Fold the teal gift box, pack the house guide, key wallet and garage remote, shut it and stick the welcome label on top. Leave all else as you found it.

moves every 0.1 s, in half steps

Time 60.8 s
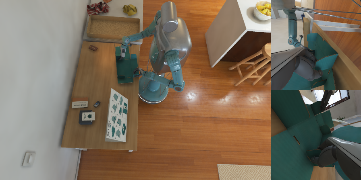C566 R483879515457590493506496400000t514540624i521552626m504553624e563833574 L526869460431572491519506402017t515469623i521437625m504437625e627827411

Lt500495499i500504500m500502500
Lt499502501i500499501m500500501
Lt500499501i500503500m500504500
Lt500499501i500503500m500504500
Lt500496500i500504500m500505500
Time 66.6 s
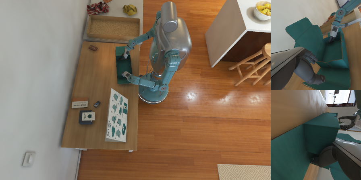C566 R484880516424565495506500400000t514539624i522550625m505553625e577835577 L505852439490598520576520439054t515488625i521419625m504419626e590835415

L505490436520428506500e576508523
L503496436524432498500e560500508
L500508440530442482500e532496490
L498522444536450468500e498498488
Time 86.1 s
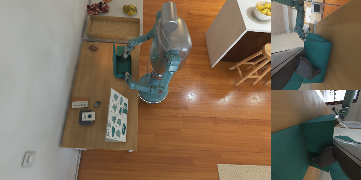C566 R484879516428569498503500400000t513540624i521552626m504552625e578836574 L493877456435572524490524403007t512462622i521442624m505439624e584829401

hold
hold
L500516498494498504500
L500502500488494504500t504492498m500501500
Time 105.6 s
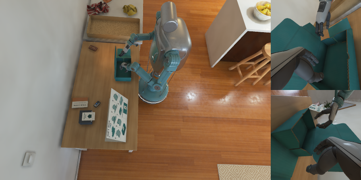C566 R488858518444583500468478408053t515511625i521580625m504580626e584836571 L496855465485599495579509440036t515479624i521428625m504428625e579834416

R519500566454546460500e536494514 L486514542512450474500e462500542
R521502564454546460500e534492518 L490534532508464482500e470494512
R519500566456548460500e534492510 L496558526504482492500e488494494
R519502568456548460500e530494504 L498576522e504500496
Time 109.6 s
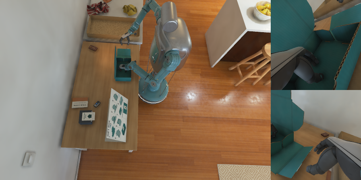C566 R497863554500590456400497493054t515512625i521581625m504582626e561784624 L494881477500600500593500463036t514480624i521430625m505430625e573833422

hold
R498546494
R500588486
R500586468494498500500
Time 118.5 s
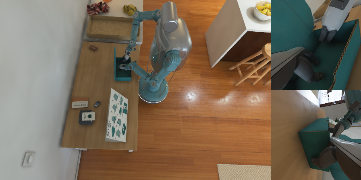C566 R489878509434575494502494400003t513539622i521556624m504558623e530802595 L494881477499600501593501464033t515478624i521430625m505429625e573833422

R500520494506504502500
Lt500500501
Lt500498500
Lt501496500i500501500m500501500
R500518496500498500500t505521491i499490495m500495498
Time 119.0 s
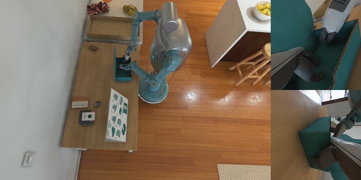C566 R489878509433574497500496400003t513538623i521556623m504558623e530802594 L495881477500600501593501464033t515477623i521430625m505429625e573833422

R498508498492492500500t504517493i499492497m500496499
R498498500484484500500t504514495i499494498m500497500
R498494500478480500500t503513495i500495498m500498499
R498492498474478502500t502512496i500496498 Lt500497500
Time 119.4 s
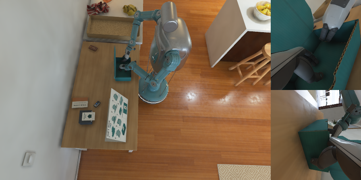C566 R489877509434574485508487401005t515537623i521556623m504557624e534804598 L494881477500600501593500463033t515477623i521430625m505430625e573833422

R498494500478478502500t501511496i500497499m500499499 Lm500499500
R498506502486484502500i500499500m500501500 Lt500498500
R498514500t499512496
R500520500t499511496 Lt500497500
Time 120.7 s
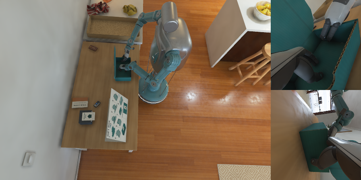C566 R489878509438573472516476404006t513537623i521557624m504558624e544811600 L495881477499600501593501464033t515477623i521429625m505429625e573833422

R486498500t500499500i500500499m500501500
Rt500499500i500501500m500502500 L502524494t500496500i500502500m500501500
Rt499499500i500502500m500503500 L504508494
R494498500t499499499i500502500m500503500 L504488494
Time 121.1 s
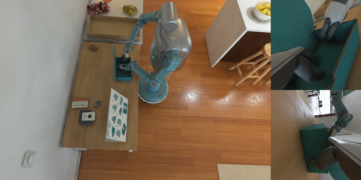C566 R488877509437571468521476405011t514533623i521559624m504560624e545812599 L495881477500600501593500463031t516475623i521429625m505430625e573834422

R496484498502500502500t499493500i500508501m500508501 L500460496498498500500t500499500i500502500
R504468492506504502500t501489500i500514501m500510500 L498436500t500505501i500497501m500498501
R510454494508508498500t501491501m500508500 L500432502500498500500
R522450498512512494500t502494501i500505501 L500442502500498500500i500498500
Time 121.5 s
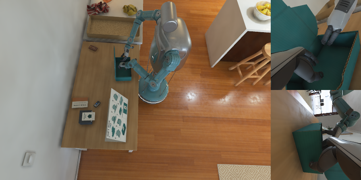C566 R489871508436572473518479404031t514524623i521571625m504570624e536802601 L495870477500600500594500465034t515477624i521428626m505428625e572833421

R530448502514512490500m500502501e438410500 L498448500500498500500
R532450504516512488500e454424496 L498448500
R534452502516510488500 L500450502500498500500e474488490
R534458500512508488500 L500458502e470484482
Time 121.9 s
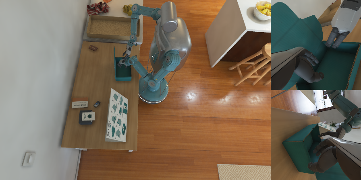C566 R496860509440579486508489401035t515521624i521572626m504572625e525785601 L495859477499600500594501466035t515478624i521428625m505428625e568831421

R522476500508504492500 L500474498e478488486
R508492500 Le490494494
hold
hold
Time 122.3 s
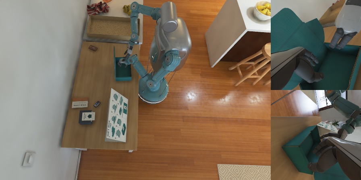C566 R499857509443581490506492400035t515521624i521572626m504572625e523781600 L495855477500600500594500466035t515478624i521428625m505428625e566830419

hold
hold
hold
R502502498
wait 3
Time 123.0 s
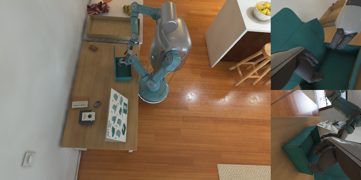C566 R499857509443581490506492400035t515521624i521572626m504572625e523781600 L495855477500600500594501466035t515478624i521428625m505428625e566830419

R504494526498506496500t500495500i500505500m500505500 L506492468
R510488558498512492500t500490500i500510500m500510500 L509482430
R517482592498520488500t500485500i500515500m500515500 L513470392
R519480614496524484500t500483500i500517500m500517500 L517462368
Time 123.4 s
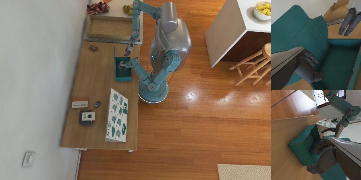C566 R501855521446584494497491400055t515512624i521582626m504582626e530778609 L496852464499600500594501466035t515478624i521428625m505428625e569828408

R521478626496526484500t500482500i500517500m500517500 L517458356
R521478624496526484500t500483499i500514500m500517500 L515456356
R519482602496522486500t500483496i500516496m500517497 L511454356
R513486578498516490500t500484494i500516493m500516495 L509456360
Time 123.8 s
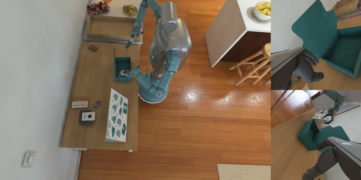C566 R506850546456590500478489403096t515490623i521603625m504604625e554769625 L500842433499600501594501466035t515478624i521428625m505428625e579818386

R511490566498514490500t502484492i500516491m500515492 L507462382
R509490564498514490500t500489494m500510494 L505472414
R505486564500512492500t499495496e566488513 L502484454e512480482
R500482562500512494500t499498498 Le502494494
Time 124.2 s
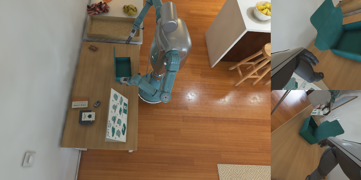C566 R508847560461592502468489406096t515475616i522619616m504619617e570767629 L501836414499600501594501466035t515478624i521428625m505428625e586808376

R498484562498512492500
R492482560498512492500 L500500500
R484478558500510492500
R476472554500508494500
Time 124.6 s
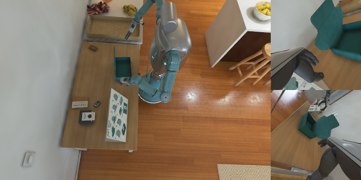C566 R506843573467594504459490409096t515474615i522619616m504620617e578762630 L501836414500600500594501466035t515478624i521428625m505428625e586808375

R472470552498508494500
R468468554498510494500
R457456572498512492500
R445446592498514490500
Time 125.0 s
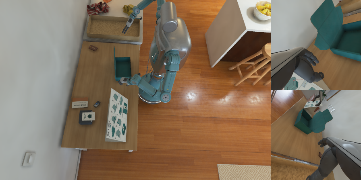C566 R499836586472596505453491412096t515474615i522619616m504620617e581760630 L501836413500600500594501466035t515478624i521428625m505428625e586808375

R439440602496516490500e496510502
R439438602496518490500e482514500
R439438602498518490500
R439440602500516490500
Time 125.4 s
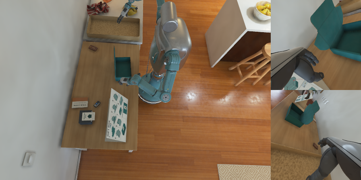C566 R487822608480598506442493419096t515474615i522619616m504620617e577762630 L501836414500600500594500466035t515478624i521428625m505428625e586808376

R437438603498516490500
R437440603498518490500
R441444596500518490500
R447450588500516490500
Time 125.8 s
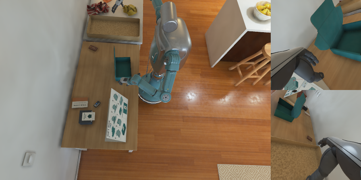C566 R474809630488599505432495427096t515474615i522619616m504620617e562763628 L501836414500600500594500466035t515478624i521428625m505428625e586808376

R455456576500512492500
R462464562502510494500
R474478542502508494500
R488492518
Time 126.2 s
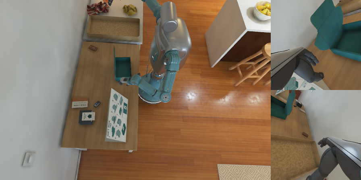C566 R466801643493600504427497432096t515474615i522619616m504620617e542761620 L501836414500600500594500466035t515478624i521428625m505428625e586808376

hold
hold
hold
hold
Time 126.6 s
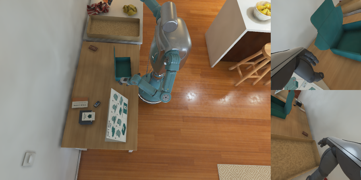C566 R466801643493600505426499432096t515474615i522619616m504620617e541760619 L501836414500600500594501466035t515478624i521428625m505428625e586808376

B501502502
B505506509
B510513520
B515520531
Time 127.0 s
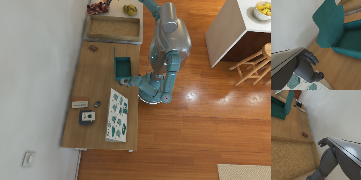C566 R460802637493600505428498430096t515474615i522619616m504620617e536760614 L502835408499600500595501469035t515478624i521428625m505428625e588808372

B520527540
B524532548
B527538556
B530542563
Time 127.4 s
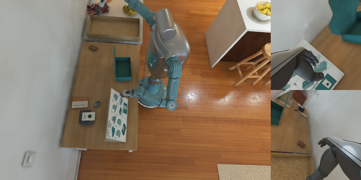C566 R433802599493600504439499420096t515474615i522619616m504620617e511760588 L508836379499600500599501483035t515478624i521428625m505428625e598808356

B532546568
B534549573
R500498500 B536552576
B536553578
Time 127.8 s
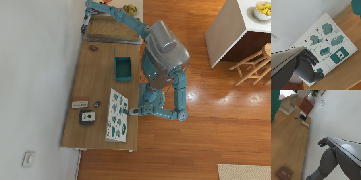C566 R403802535492600502459499409096t515474615i522619616m504620617e482760542 L525836337499600500600501506035t515478624i521428625m505428625e618808335

B536553578
B535552576
B534550574
B533547570
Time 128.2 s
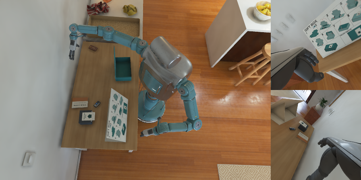C566 R388801462492600500481499402096t515474615i522619616m504620617e463760487 L553836298499600500596501529035t515478624i521428625m505428625e645808318

B531543565
B528539558
B524534551
B520528543
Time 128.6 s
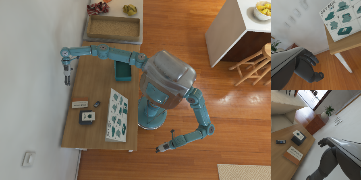C566 R389801403492600499500499400096t515474615i522619616m504620617e458760442 L581836273499600500589501546035t515478624i521428625m505428625e667808310

B516522534
B512515523
B507508513
hold
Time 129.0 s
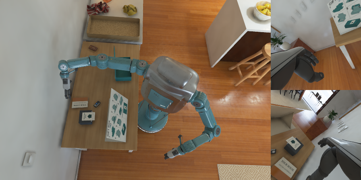C566 R392801379492600499507499400096t515474615i522619616m504620617e458760423 L594836264499600500585501553035t515478624i521428625m505428625e677808308

hold
hold
hold
hold
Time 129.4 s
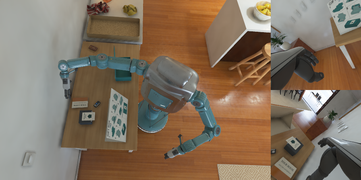C566 R392801380492600498507499400096t515474615i522619616m504620617e458760424 L594836265500600500585500553035t515478624i521428625m505428625e677808308

R500502500 L500502500
R500512500e499516498 L500510500e503504497
R500524500e497536500 L500524500e505514493
R499538498e496552501 L500538500e507526492
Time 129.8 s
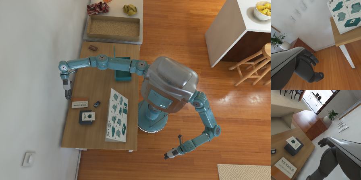C566 R392804380492600498508499400096t515474615i522619616m504620617e458764423 L594838265500600500585500553035t515478624i521428625m505428625e677809307

R499548498e497558503 L499548498e507534492
R500556500502500499500e497562503 L500556500e506536495
R500552500e497560503 L500552500e506536495
R500546500e497554505 L500546500e505536493
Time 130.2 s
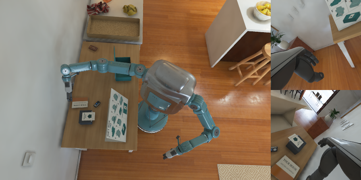C566 R392815379492600499507500400096t515474615i522619616m504620617e457777424 L594850264500600500585500553035t515478624i521428625m505428625e679817306

R500542500e497552505 L500542500502500499500e504536492
R500542500e497552505 L500542500e504534492
R500542500e497550505 L500542500e505534493
R500542500e497548505 L500540500e505534493
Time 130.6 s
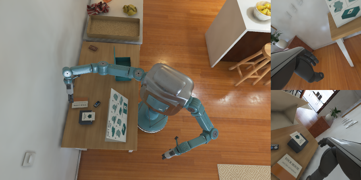C566 R392825379492600499507500400096t515474615i522619616m504620617e456788425 L594859264500600501585500553035t515478624i521428625m505428625e680824305

R500542500e497548505 L500542500e505534493
R500542500e497550505 L500544500e505532493
R500540500e498548504 L500540500e507532492
R500540500e497548505 L500540500e507530492
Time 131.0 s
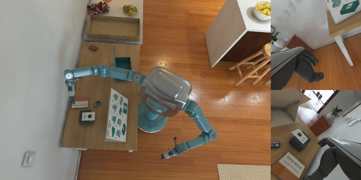C566 R392834379492600499508500400096t515474615i522619616m504620617e456798426 L594868264500600500585500553035t515478624i521428625m505428625e681832303

R500538500e498548507 L500538500e508528491
R500530500e498546504 L500530500498500501500e508524488
R501518502498500501500e498536501 L500518500e510512490
R501504502e500518503
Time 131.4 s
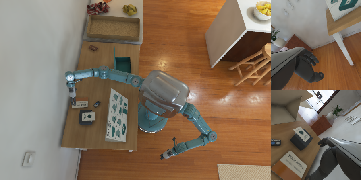C566 R392840379492600498508499400096t515474615i522619616m504620617e455808427 L594874264500600500585500553035t515478624i521428625m505428625e683836301

Re500504500 L501498502
hold
hold
hold
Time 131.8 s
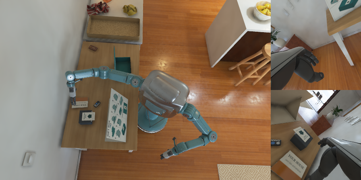C566 R392840380492600498507499400096t515474615i522619616m504620617e455808427 L594874265500600500585501553035t515478624i521428625m505428625e683836301

hold
Re501492504
Re502484509
hold
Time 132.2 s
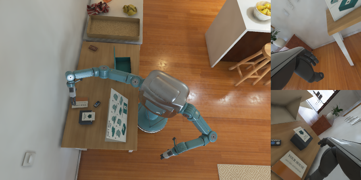C566 R392840380492600498507499400096t515474615i522619616m504620617e455806428 L594874265500600500585500553035t515478624i521428625m505428625e683836301

Re498486504
hold
Re503488507
hold
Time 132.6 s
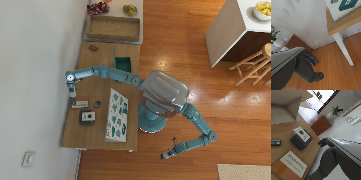C566 R392840380492600498508499400096t515474615i522619616m504620617e455804429 L594874265500600500585500553035t515478624i521428625m505428625e683836301

Re498486504
hold
hold
Re500492503
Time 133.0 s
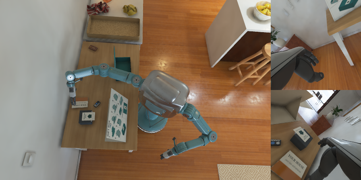C566 R392840380492600498507499400096t515474615i522619616m504620617e456802429 L594874265500600500585500553035t515478624i521428625m505428625e683836301

hold
hold
hold
hold
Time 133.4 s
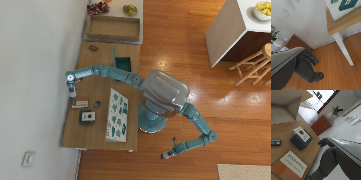C566 R392840380492600498507499400096t515474615i522619616m504620617e456801430 L594874265500600500585500553035t515478624i521428625m505428625e683836301

hold
R494528502
R489560506
R492596512
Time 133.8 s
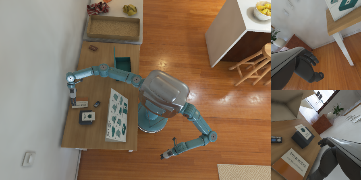C566 R391848380492600498508499400096t515474615i522619616m504620617e455803429 L594874265500600500585500553035t515478624i521428625m505428625e683836301

R500618516
R505618516
R507602512
R506576508
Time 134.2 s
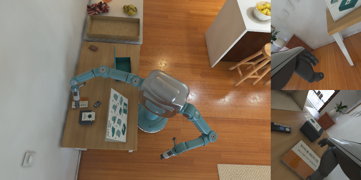C566 R392872383492600498508499400096t515474615i522619616m504620617e456808429 L594874265500600500585500553035t515478624i521428625m505428625e683836301

R503550503
R500524500
R502508499
hold
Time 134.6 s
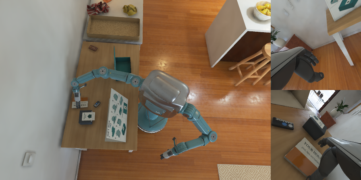C566 R392877383492600498508499400096t515474615i522619616m504620617e456811428 L594874265500600500585500553035t515478624i521428625m505428625e683836301

R500500500
R500504500
R500518500
R500532500500498500500
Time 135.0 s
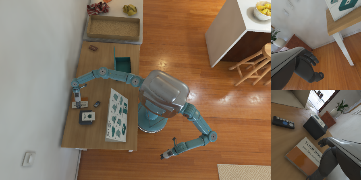C566 R392879384492600498508499400096t515474615i522619616m504620617e456811428 L594874265500600500585500553035t515478624i521428625m505428625e683836301

R500534500
R500526500
R500512500
hold
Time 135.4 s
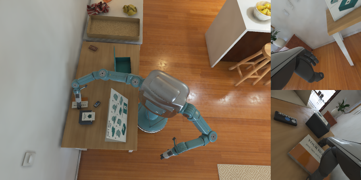C566 R392884383492600498508499400096t515474615i522619616m504620617e455814425 L594874265500600500585500553035t515478624i521428625m505428625e683836301

R500500500
Rt500502502i500497502m500497502
Rt500508505i500491506m500491506
Rt500512507i500488508m500488508
Ri500487507m500488506
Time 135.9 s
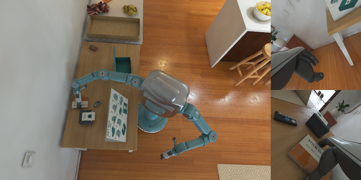C566 R392883383492600498508498400096t515480619i522613621m504614622e455814425 L594874265500600500585500553035t515478624i521428625m505428625e683836301

Rt500506503i500501499m500486503
Rt500507503i500505497m500485502
Rt500511503
Ri500504497m500498501
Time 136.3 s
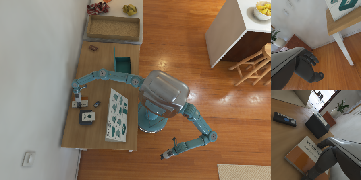C566 R392883383491600497508498400096t515487623i521610623m504605625e455814425 L594874265500600500585500553035t515478624i521428625m505428625e683836301

Ri500490503m501495501
Rt501517504i499484505m501490502
Rt501525504i499481505m500486501
Rt501527504i499484504m500488501
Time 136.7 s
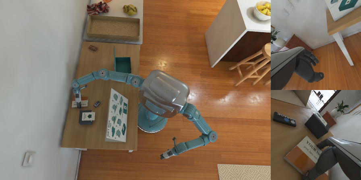C566 R392882383491600497508498400096t515487623i521605624m504603625e455814425 L594874265499600500585500553035t515478624i521428625m505428625e683836301

Rt501528505
Ri500485504
hold
L499496498
R500502503 L503472487
R500492503 L508440475
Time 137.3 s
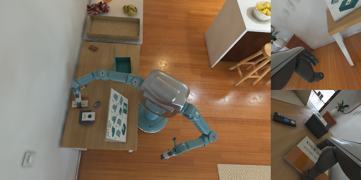C566 R392882383492600498508498400096t515487623i521605625m504603625e455814425 L594872263499600500585501553035t515478624i521428625m505428625e683835300

R500470503 L517406463
R500442500 L522380454
R500420500 L525366454
R500408497 L526368459
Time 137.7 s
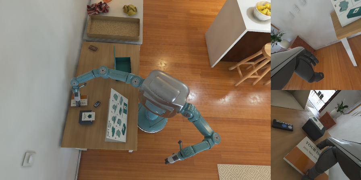C566 R392872384492600498508499400096t515487623i521604625m504603625e456809429 L599848255499600500585501553035t515478624i521428625m505428625e682824293

R506406485500502500500 L522392467
R512408467500504500500 L517422476
R524410437500506500500 L508460488
R534412411499508498500
